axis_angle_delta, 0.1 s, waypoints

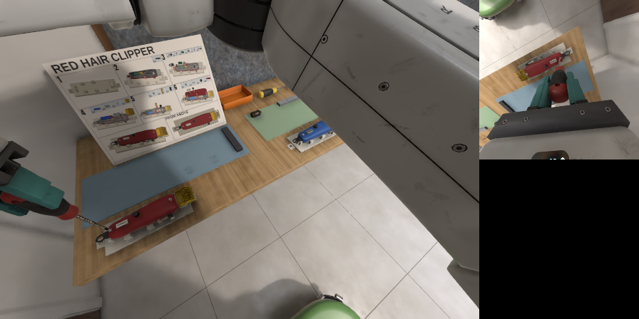R 731 390 1069, -3 1 -100, 23 97 0, 31. Base. Head -28 54. Camera 506 161 1304, 51 -27 -81, -47 -88 0

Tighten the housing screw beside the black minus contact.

position: 0.0 0.3 0.0; rotation: 0.00 0.00 1.00 29.5; gripper: 2.6
base: 0.0 0.0 0.0
